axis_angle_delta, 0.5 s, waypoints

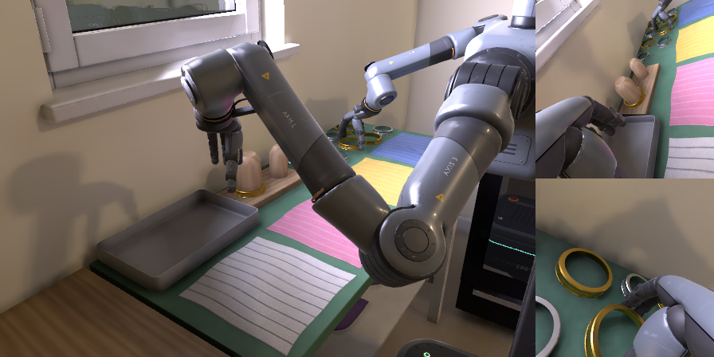R 526 -333 809, 2 -1 -100, 89 -46 2, 82, tips 17 -1 124, 28 97 125, 6 98 124, -13 41 58. L 448 392 1005, 0 -1 -100, -60 80 -1, 96, tips 17 13 122, 29 -106 123, 6 -107 125, -18 -107 121. Base. Camera -34 967 1344, 52 -74 -43, -83 -56 -3

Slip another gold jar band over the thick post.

right position: 0.9 4.8 6.1; rotation: -0.01 0.18 0.98 1.8; gripper: 6.7; thumb: 0.1 1.0 0.0; index: 0.0 -0.5 0.1; middle: 0.0 -0.5 0.0; ring: 0.0 0.2 -0.2
left position: 0.0 0.0 0.0
base: 0.0 0.0 0.0
